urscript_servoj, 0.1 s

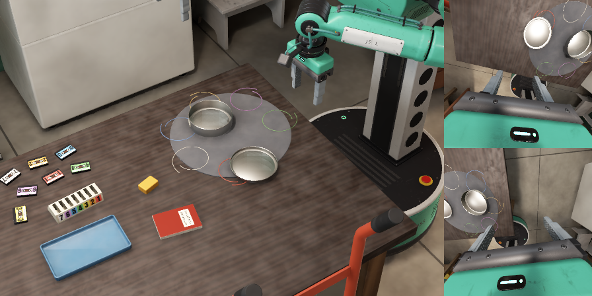R joints 107 39 -94 87 -77 98 -131, 638 -226 257, 0 0 -100, 0 -100 0, 110. L joints 110 48 -95 99 105 -97 51, 583 257 252, 0 0 -100, -2 -100 0, 66. Torso joints 579. Camera 1527 1211 1393, -42 -57 -71, -80 60 -2
servoj([1.8762, 0.6861, -1.6343, 1.5258, -1.3412, 1.7104, -2.2926]) # right
rq_move(0) # right
servoj([1.9223, 0.8342, -1.6667, 1.7332, 1.8291, -1.6942, 0.8867]) # left
rq_move(101) # left
set_torso([0.579])

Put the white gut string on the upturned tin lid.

servoj([1.8759, 0.6855, -1.6345, 1.5243, -1.3414, 1.7102, -2.2938]) # right
servoj([1.8677, 0.7841, -1.6705, 1.7127, 1.7936, -1.6502, 0.8227]) # left
rq_move(194) # left
